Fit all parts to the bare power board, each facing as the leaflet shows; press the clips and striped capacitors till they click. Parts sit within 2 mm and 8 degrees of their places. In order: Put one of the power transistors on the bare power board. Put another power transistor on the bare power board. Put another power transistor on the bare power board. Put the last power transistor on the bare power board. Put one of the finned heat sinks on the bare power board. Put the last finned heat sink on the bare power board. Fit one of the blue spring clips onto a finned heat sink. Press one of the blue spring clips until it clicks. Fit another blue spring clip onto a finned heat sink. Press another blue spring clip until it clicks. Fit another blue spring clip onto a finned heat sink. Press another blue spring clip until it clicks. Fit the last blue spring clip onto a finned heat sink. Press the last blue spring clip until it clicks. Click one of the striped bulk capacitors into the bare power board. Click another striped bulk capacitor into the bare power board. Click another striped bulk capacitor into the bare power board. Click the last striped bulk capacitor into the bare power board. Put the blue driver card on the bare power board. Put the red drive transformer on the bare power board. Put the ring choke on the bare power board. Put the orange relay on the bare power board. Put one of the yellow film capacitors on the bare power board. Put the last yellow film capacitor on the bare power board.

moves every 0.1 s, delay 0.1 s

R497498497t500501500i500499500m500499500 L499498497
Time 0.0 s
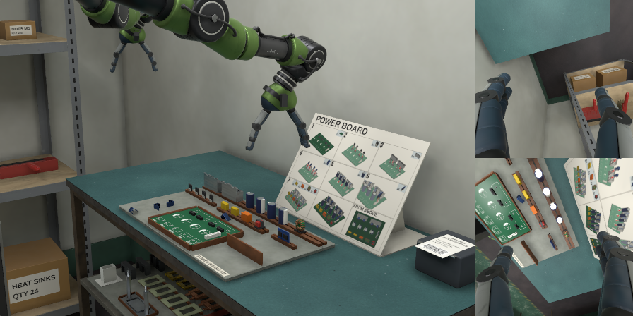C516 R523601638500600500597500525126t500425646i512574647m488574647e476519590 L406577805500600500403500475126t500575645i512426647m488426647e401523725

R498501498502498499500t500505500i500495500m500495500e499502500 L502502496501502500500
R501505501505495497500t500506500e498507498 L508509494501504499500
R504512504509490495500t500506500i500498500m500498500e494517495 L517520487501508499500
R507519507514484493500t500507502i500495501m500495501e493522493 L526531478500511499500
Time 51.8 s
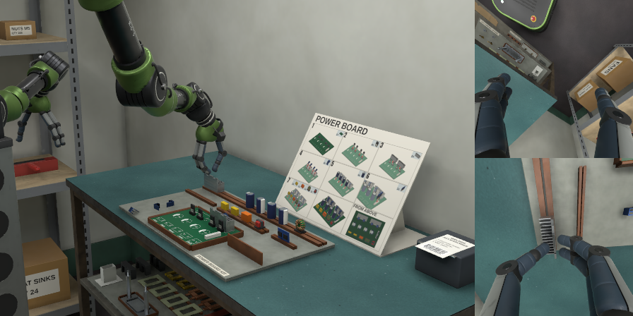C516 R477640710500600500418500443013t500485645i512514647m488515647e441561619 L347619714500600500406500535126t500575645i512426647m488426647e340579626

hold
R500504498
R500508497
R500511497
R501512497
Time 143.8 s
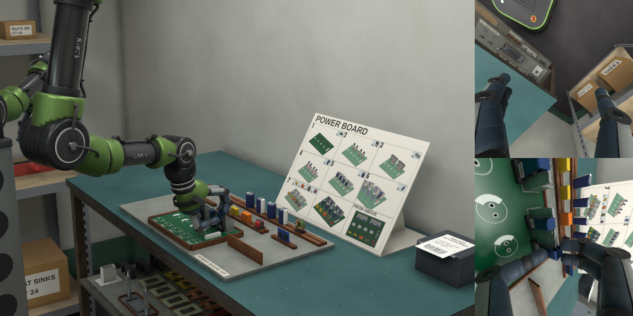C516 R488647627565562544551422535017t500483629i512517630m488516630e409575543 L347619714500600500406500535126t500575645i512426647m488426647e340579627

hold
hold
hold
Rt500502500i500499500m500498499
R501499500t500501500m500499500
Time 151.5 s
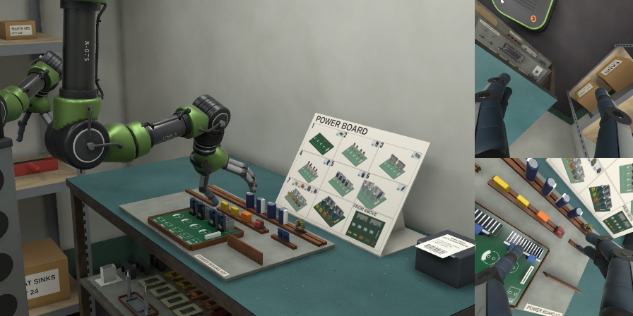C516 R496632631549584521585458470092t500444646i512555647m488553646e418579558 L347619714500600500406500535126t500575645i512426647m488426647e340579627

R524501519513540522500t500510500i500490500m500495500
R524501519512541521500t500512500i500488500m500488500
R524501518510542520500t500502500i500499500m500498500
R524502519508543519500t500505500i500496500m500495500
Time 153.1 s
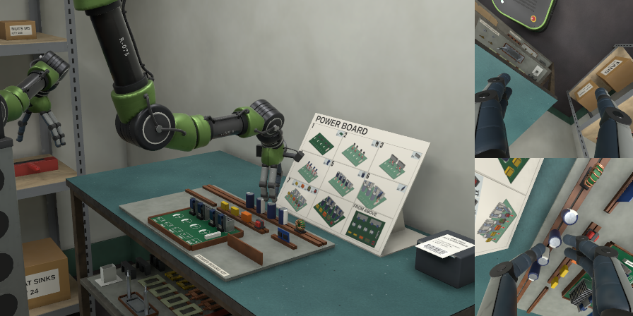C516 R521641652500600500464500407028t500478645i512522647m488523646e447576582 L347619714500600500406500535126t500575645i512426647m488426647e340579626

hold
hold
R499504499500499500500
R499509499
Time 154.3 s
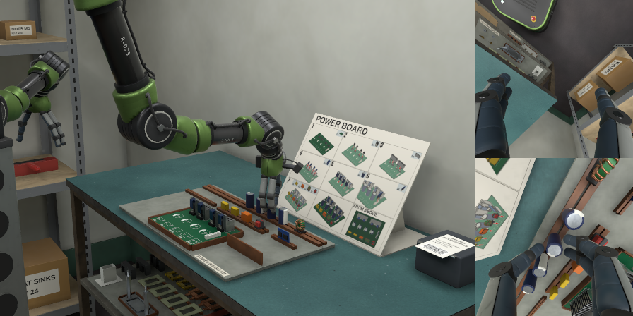C516 R521648651500600500465500406030t500476646i512523647m488523646e448575582 L347619714500600500406500535126t500575645i512426647m488426647e340579626

Rt500505500i500495500
Rt500505500i500495500m500496500
Rt500505500i500495500m500496500
Rt500505500i500495500m500496500
Rt500503500i500495500m500496500
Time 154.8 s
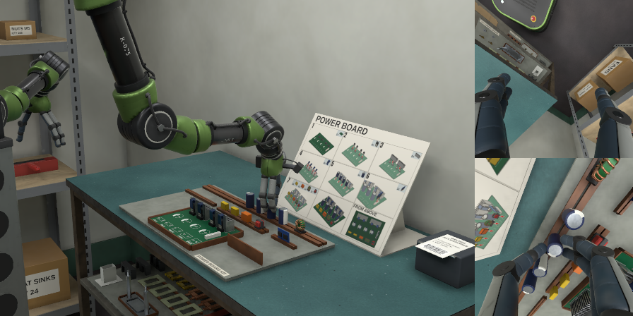C516 R521648651500600500465500406020t500481646i512518647m488519646e448575582 L347619714500600500406500535126t500575645i512426647m488426647e340579626

Rt500502499i500499499m500499500
Rt500509496i500493497m500494498
Rt500518492i500487494m500488495
Rt500522489i500482493m500483493
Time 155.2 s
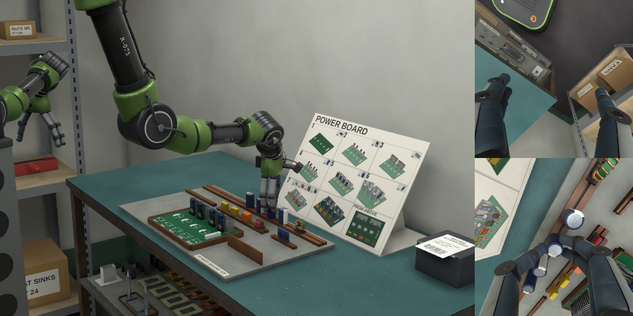C516 R521648651500600500465500406017t500483646i512517647m488517647e448575582 L347619714500600500406500535126t500575645i512426647m488426647e340579626

Rt500521490
Ri500482493
Rt500519491
Rm500483493
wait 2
R499491499
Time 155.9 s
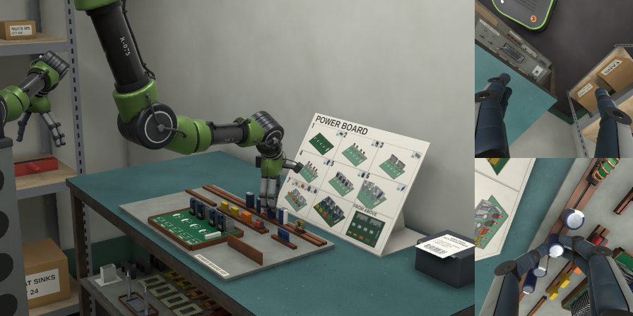C516 R521648651500600500465500406014t500485644i512516646m488517646e448575582 L347619714500600500406500535126t500575645i512426647m488426647e340579626

R497481499
R489472496
R477467492
R459468485
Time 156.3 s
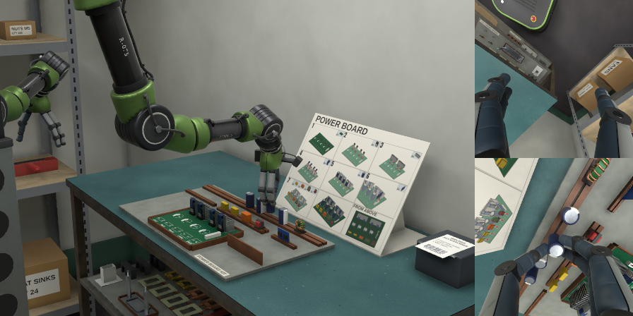C516 R519642651500600500466500406014t500485644i512516646m488517646e447576581 L347619714500600500406500535126t500575645i512426647m488426647e340579626

R442471479
R428476474
R421481472
R420485471
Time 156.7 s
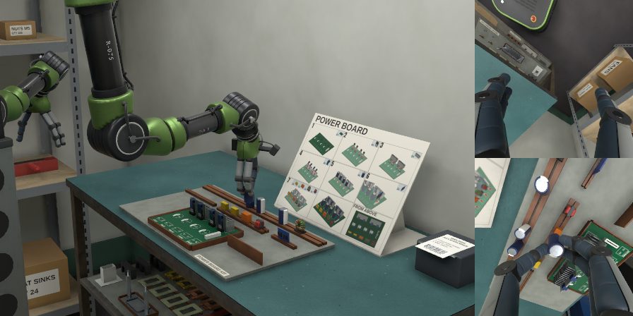C516 R502634645500600500465500406014t500485644i512516646m488517646e434579572 L347619714500600500406500535126t500575645i512426647m488426647e340579626

R423490472
R433500476
R445512480500501501500
R461525485t500518492
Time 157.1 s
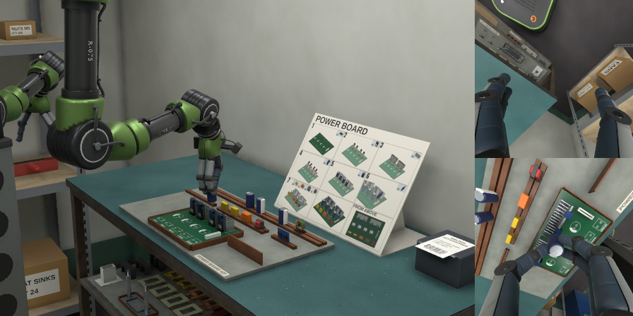C516 R479631637501600500465500406014t500485644i512516646m488517646e418579556 L347619714500600500406500535126t500575645i512426647m488426647e340579627

R475533490
R486533494
R493528497
R497517499
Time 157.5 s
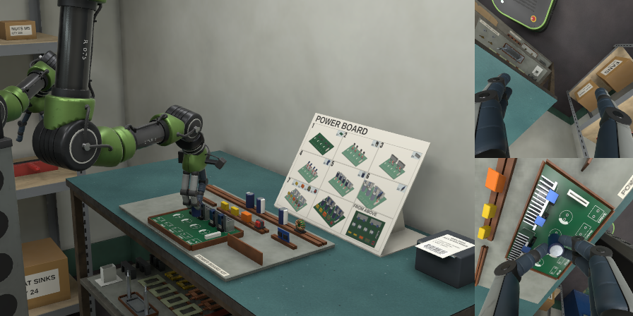C516 R471641634500600500465500406014t500485644i512516646m488517646e414577548 L347619714500600500406500535126t500575645i512426647m488426647e340579627

hold
R500503499
hold
R500500499
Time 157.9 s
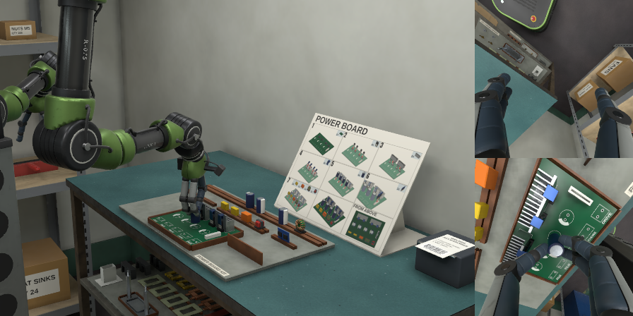C516 R470644634500600500465500406014t500485644i512516646m488517646e414577548 L347619714500600500406500535126t500575645i512426647m488426647e340579627

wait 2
R500501501497501501500
R500503502495502503500
R500504502495502503500
R500505500496501502500
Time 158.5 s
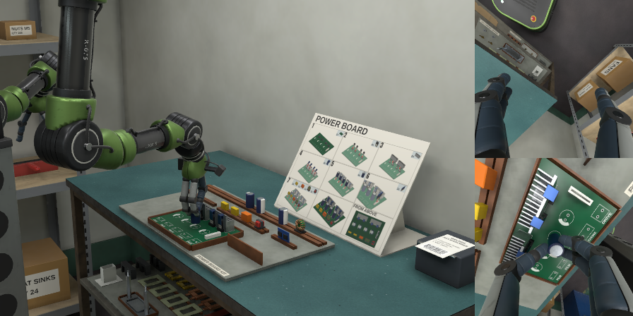C516 R470644634499600498464498407014t500485644i512516646m488517646e415577549 L347619714500600500406500535126t500575645i512426647m488426647e340579627

R500505500
R500505499
R499506498
R500506498
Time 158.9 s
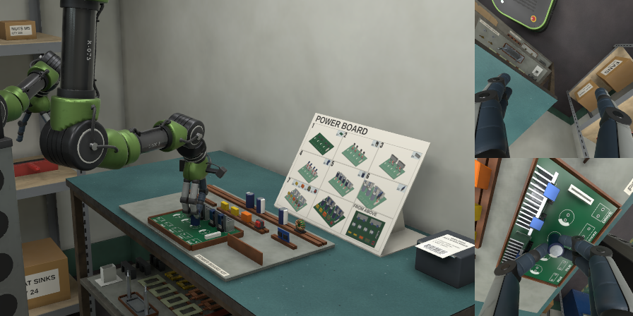C516 R470646635497600495463494407014t500485644i512516646m488517646e417578551 L347619714500600500406500535126t500575645i512426647m488426647e340579627

R500508498
R500509498
R499511498
R499512498t500520491i500483493m500484494
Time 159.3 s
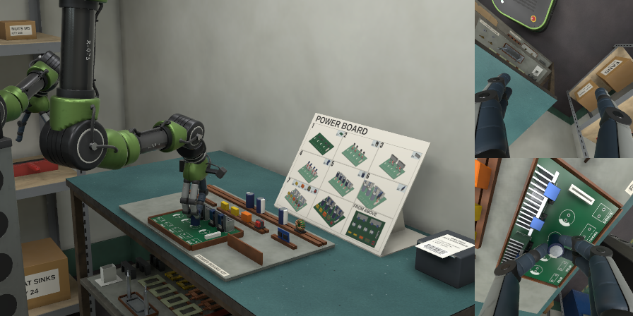C516 R470646635497600495463494407014t500485644i512516646m488516646e417578551 L346619714500600500406500535126t500575645i512426647m488426647e340579627

hold
R501500499500500500500
R500500498
hold
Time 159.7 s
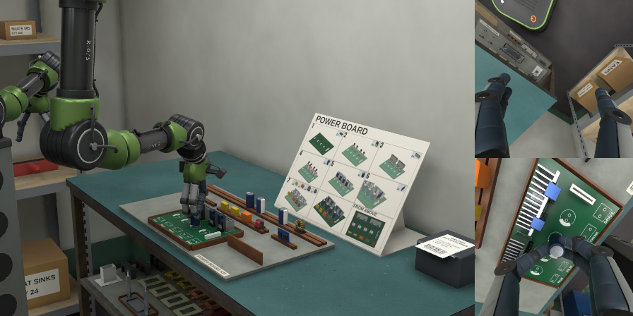C516 R470646635497600495463494407014t500486643i512516646m488517645e417578551 L346619714500600500406500535126t500575645i512426647m488426647e340579627

hold
hold
hold
R499498498
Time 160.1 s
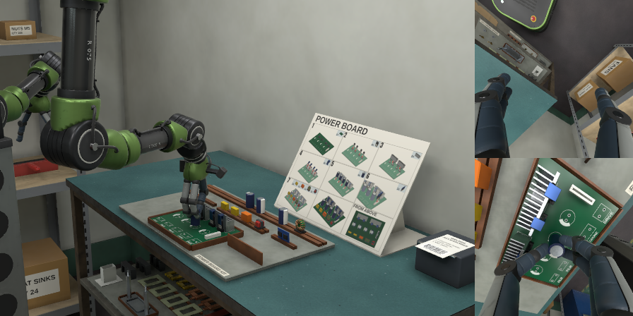C516 R471646635497600495463494407014t500486644i512516646m488517646e417578551 L347619714500600500406500535126t500575645i512426647m488426647e340579627

R499496498
R499495498
hold
hold
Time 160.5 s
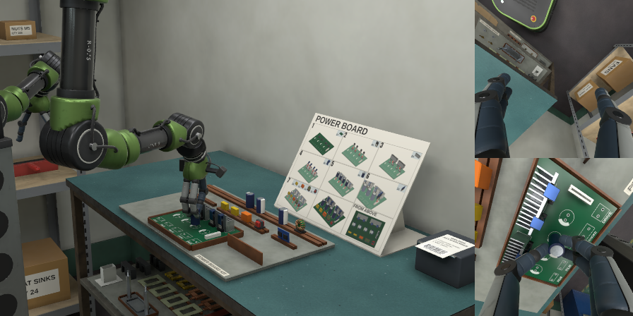C516 R470645634497600495463494407014t500486644i512516646m488517646e417578551 L347619714500600500406500535126t500575645i512426647m488426647e340579627

hold
hold
R500500499
R500502499
R500504499501500499500
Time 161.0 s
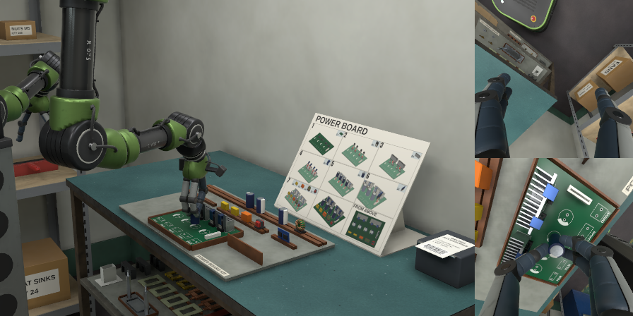C516 R470645634497600495463494407014t500486644i512516646m488517646e416578550 L347619714500600500406500535126t500575645i512426647m488426647e340579627

R500505499
R499505498
R499506499
R499507499
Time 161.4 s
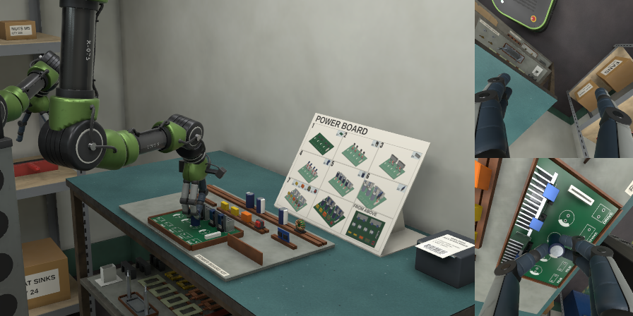C516 R470646634498600496463495407014t500486644i512516646m488517646e416578550 L347619714500600500406500535126t500575645i512426647m488426647e340579627

R499508499
R500509498
R500510498
R500511498
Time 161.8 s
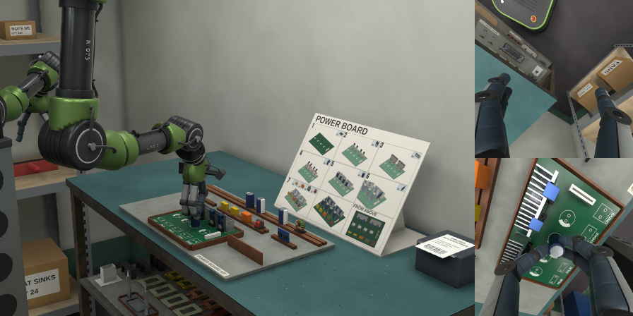C516 R470647634498600496463496407014t500486644i512516646m488517646e416578550 L346619714500600500406500535126t500575645i512426647m488426647e340579627

hold
hold
hold
hold
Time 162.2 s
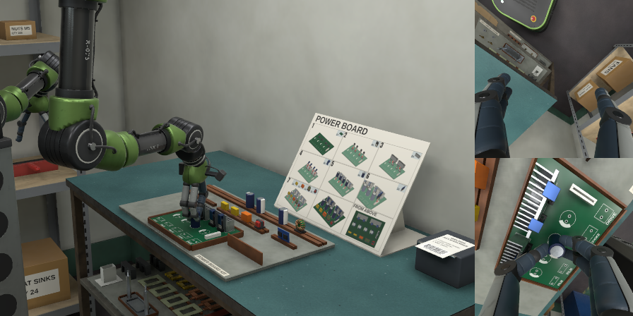C516 R470648634498600496463496407014t500486643i512516646m488517646e416578551 L346619714500600500406500535126t500575645i512426647m488426647e340579627

R499504498t500510496i500491497m500491497
R499501498t500499500i500499500m500499500
R499500499500500500500t500499500i500501500m500501500
Rt500498500i500503500m500503500
R500501499t500498500
hold
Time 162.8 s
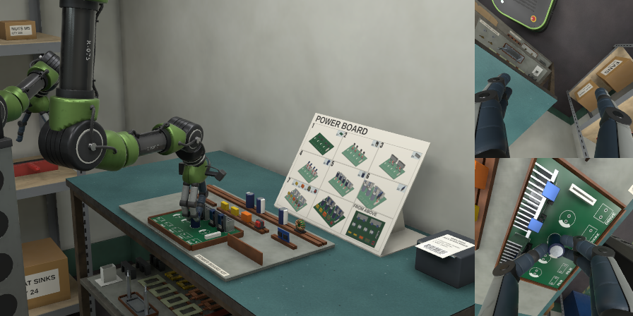C516 R470648634498600496463495407018t500483644i512519646m488519646e416578550 L347619714500600500406500535126t500575645i512426647m488426647e340579627

Rm500501500
hold
R499498499t500498500i500501500
R500491499t500497501i500502500
R500484500500499500500t500495501i500503500m500502500
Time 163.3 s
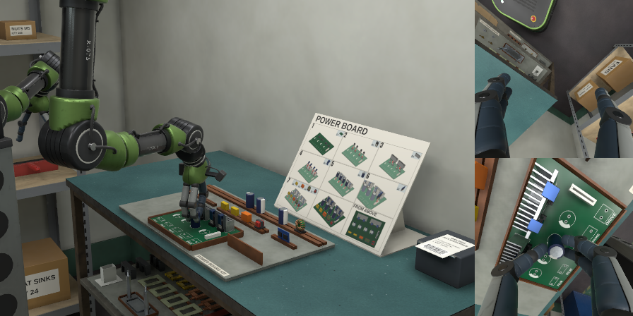C516 R470648634498600496463495407022t500481644i512520646m488521646e416578550 L347619714500600500406500535126t500575645i512426647m488426647e340579627

R503476502501493500500m500502501
R507474504501486500500t500497501
R517475510501477501500
R526479516501469501500
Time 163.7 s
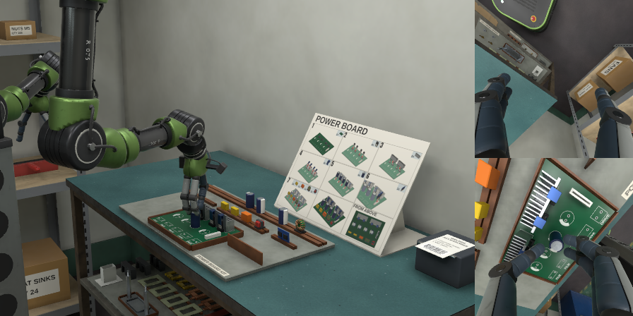C516 R471642635499600496468496405029t500477645i512523646m488523647e416578550 L347619714500600500406500535126t500575645i512426647m488426647e340579627

R535486522501463501500
R540492525502458501500
R541497525502456501500
R542499525502455501500
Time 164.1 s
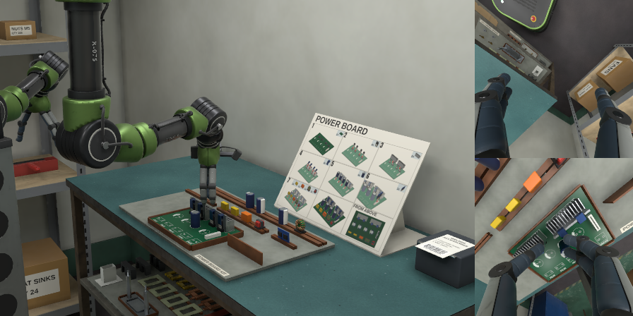C516 R480637641499600496504496400030t500476645i512523646m488523647e423579562 L347619714500600500406500535126t500575645i512426647m488426647e340579627

R541500524502455501500
R540500525502455501500
R540500525502455500500
R541501525502456500500
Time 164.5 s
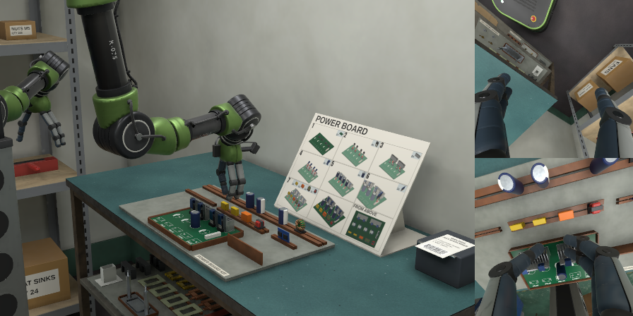C516 R493638649499600498551498414030t500476645i512523646m488523647e439578576 L347619714500600500406500535126t500575645i512426647m488426647e340579627

R539502524502459500500
R537502523501463500500
R532503520501469500500
R526504516501475500500
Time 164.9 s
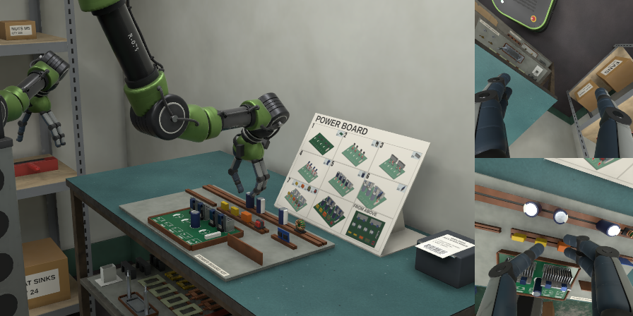C516 R506639657500600499584500445030t500476645i512523646m488523647e456571591 L347619714500600500406500535126t500575645i512426647m488426647e340579626

R517507511501483500500
R510508506500489500500
R504507502
hold
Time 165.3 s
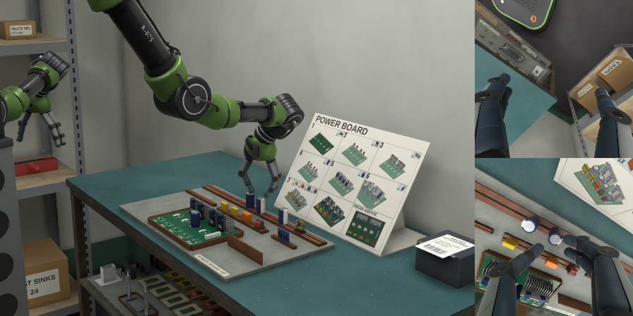C516 R513641661500600500594500466030t500476645i512523646m488523647e467563600 L347619714500600500406500535126t500575645i512426647m488426647e340579626

hold
hold
hold
R500504500501501500500
R499508500501502500500
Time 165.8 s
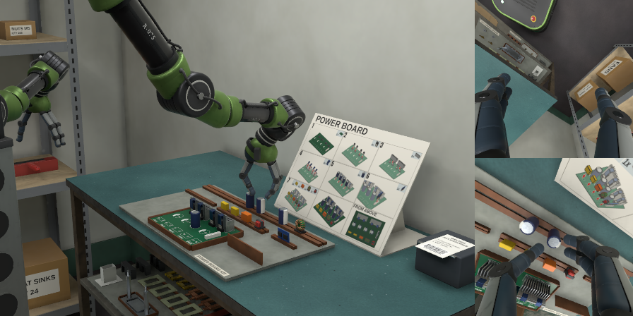C516 R514642661500600500595500468030t500476645i512523646m488523647e468562601 L347619714500600500406500535126t500575645i512426647m488426647e340579626

R499512500500503500500
R499512499500503500500
R499511499
R499510499
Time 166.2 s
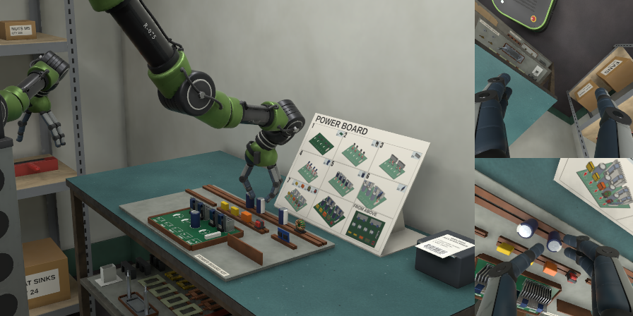C516 R514645662500600500594500465030t500476645i512523646m488523647e468561602 L347619714500600500406500535126t500575645i512426647m488426647e340579626

hold
R499503499
hold
Rt500504500i500497501m500495500
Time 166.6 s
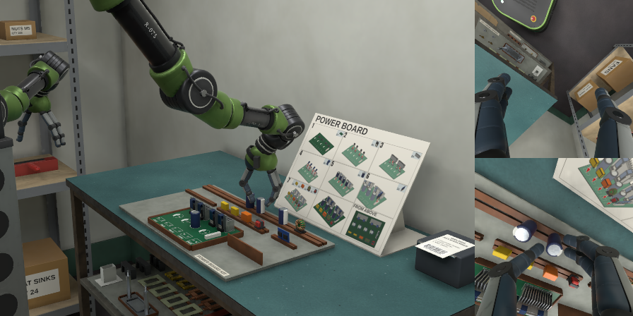C516 R514648662500600500593500464030t500476645i512523646m488523647e469561602 L347619714500600500406500535126t500575645i512426647m488426647e340579626

Rt500505500i500496501
Rt500505500i500496500m500495500
Rt500505500i500494500m500494500
Rt500505500i500494500m500495500
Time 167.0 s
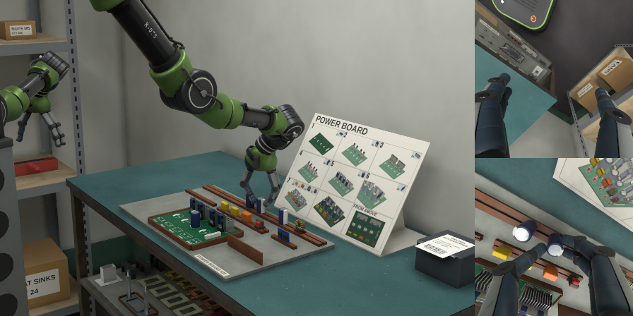C516 R513648662500600500593500464021t500481646i512519647m488518647e469561602 L347619714500600500406500535126t500575645i512426647m488426647e340579626

Rt500501500m500499500
Rt500502499i500499499m500498499
Rt500510496i500493497m500492497
Rt500518492i500488494m500486494
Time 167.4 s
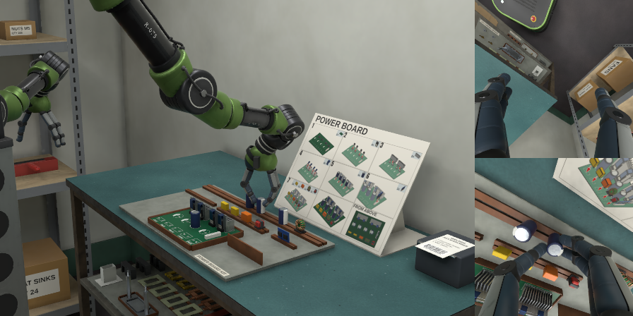C516 R513648662500600500593500464018t500481646i512517647m488517647e469561602 L347619714500600500406500535126t500575645i512426647m488426647e340579626

Rt500517493i500488495m500486495
Rt500515494
hold
hold
R499493499501500499500t500515494i500488496
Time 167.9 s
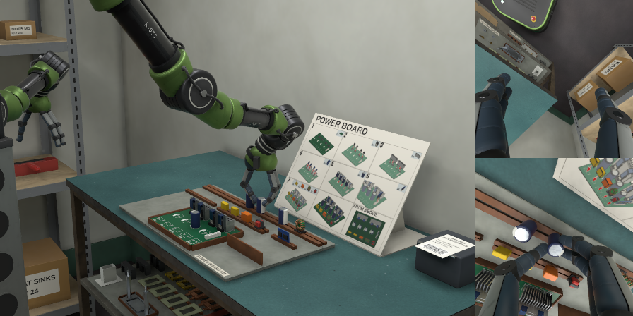C516 R513648662500600500593500464015t500484645i512516646m488516647e469561602 L347619714500600500406500535126t500575645i512426647m488426647e340579626

R499488499502499498500
R497487498505497493500t500516493i500487495m500486494
R494488497508494488500
R487489494511487482500i500486495m500485494
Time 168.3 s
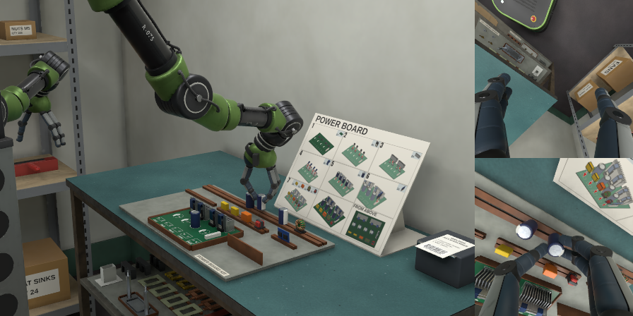C516 R513645662503600503594498466015t500484645i512516646m488516646e467563600 L347619714500600500406500535126t500575645i512426647m488426647e340579626

R481488491513480477500t500518492i500485494m500484494
R475487489513473474500t500519492i500484494m500483494
R471487487511468473500t500520491i500483493m500482493
R470488487508464473500
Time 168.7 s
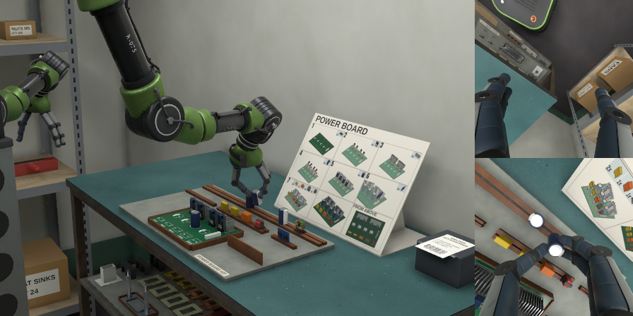C516 R508642659525595520596478485015t500484644i512516646m488516647e452573589 L347619714500600500406500535126t500575645i512426647m488426647e340579626

R469489487505462474500
R470489487503460476500
R471489487500459477500
R471490487498459478500
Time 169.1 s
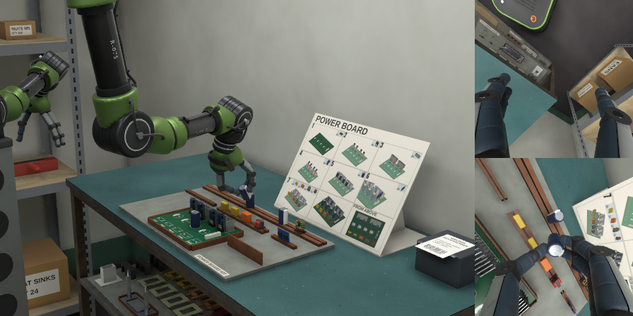C516 R499638656538584539585452521014t500484644i512516646m488516647e437578576 L347619714500600500406500535126t500575645i512426647m488426647e340579627

R472490487496458479500
R472490488495458480500
R473490488493458481500
R473490488492458482500
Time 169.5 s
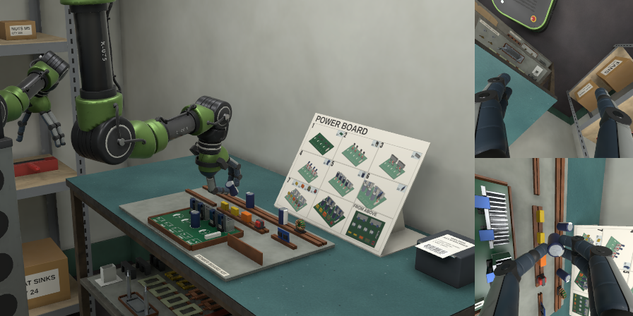C516 R491635653535577553554437556014t500484644i512516646m488516647e428579567 L347619714500600500406500535126t500575645i512426647m488426647e340579627

R474490488490458483500
R474490489489457484500
R474490489488457484500
R474491489487458485500
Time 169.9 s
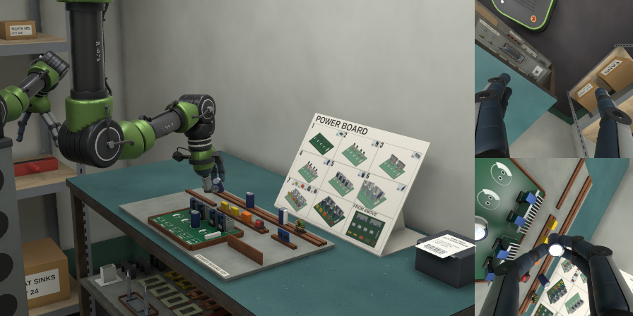C516 R482631650523578559511438578014t500484644i512516646m488516647e423579560 L347619714500600500406500535126t500575645i512426647m488426647e340579627

R474491490486458485500
R474494490484458486500
R474496490482459487500
R475502490480459488500
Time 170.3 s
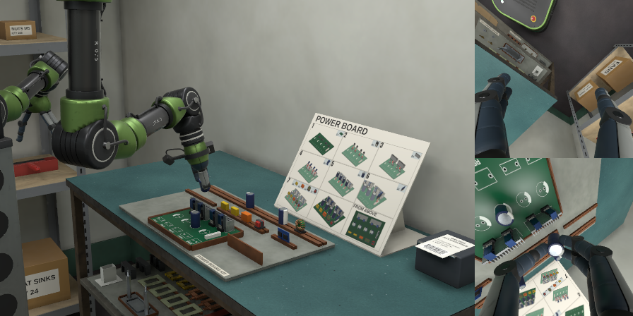C516 R474629647510584554464453581014t500484644i512516646m488516647e421579555 L347619714500600500406500535126t500575645i512426647m488426647e340579627

R476507491478460490500
R479514493476461491500
R483519495475463492500
R488522497474467493500
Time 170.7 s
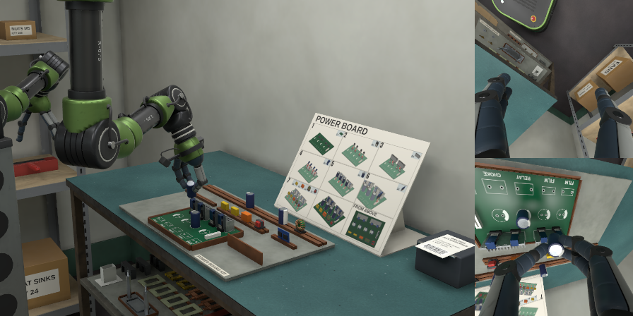C516 R466632644501594534428477565014t500484644i512516646m488516647e423579555 L347619714500600500406500535126t500575645i512426647m488426647e340579627

R492523499475471495500
R495520500478476496500
R497517501482482497500
R498515500488488498500
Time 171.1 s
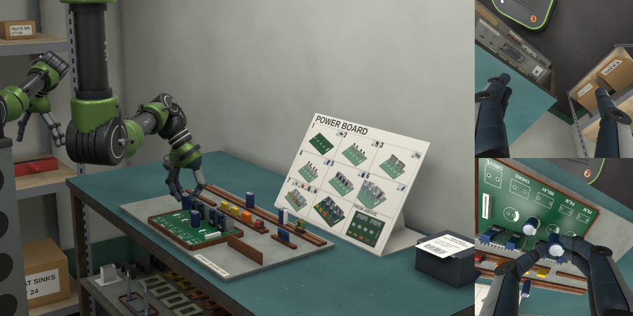C516 R464639643500600508410496543014t500484644i512516646m488516647e426579562 L347619714500600500406500535126t500575645i512426647m488426647e340579627

R499515499
hold
R500506499
hold
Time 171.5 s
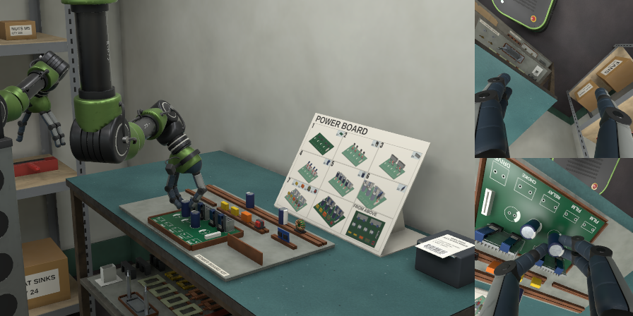C516 R464644643500600500407500536014t500484644i512516646m488516647e427579565 L347619714500600500406500535126t500575645i512426647m488426647e340579627

R500501499500500500500
hold
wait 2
R501501498501499502500
R502502498503498504500
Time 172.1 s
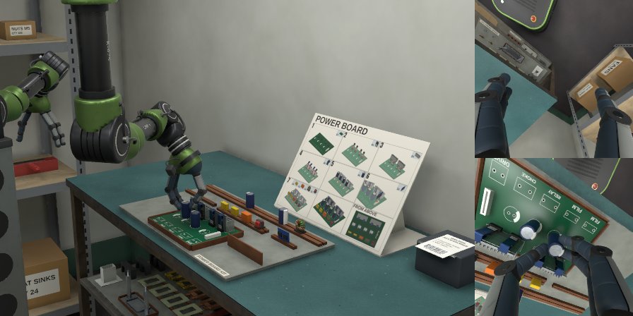C516 R464644643500600500407500535014t500484644i512516646m488516647e427579566 L347619714500600500406500535126t500575645i512426647m488426647e340579627

R502504498
R501505499
R501505499
R500506499
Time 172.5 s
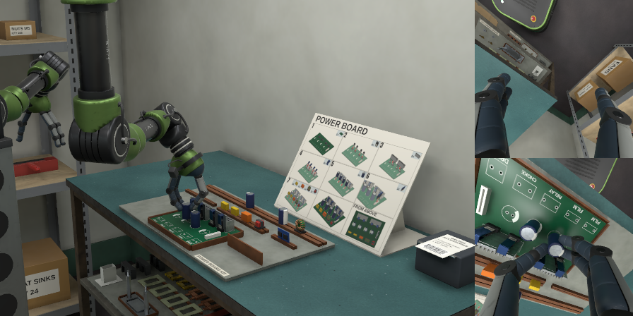C516 R464645643497600502406496534014t500484644i512516646m488516647e426579565 L347619714500600500406500535126t500575645i512426647m488426647e340579627

R500506499
R500506499t500519492m500481492
R500507499
R500509499
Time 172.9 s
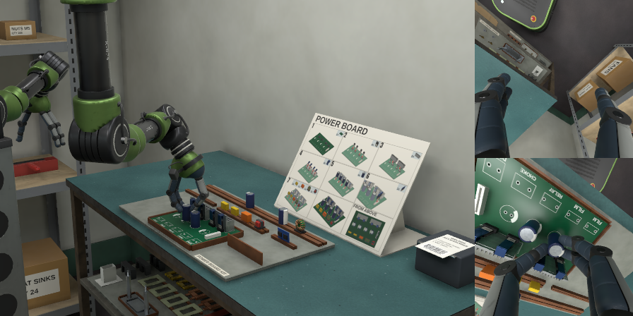C516 R464646643497600503406496534014t500484644i512516646m488516646e427579565 L347619714500600500406500535126t500575645i512426647m488426647e340579627

R500510499
R499510498
R499509498
Rt500520491i500484494m500483493
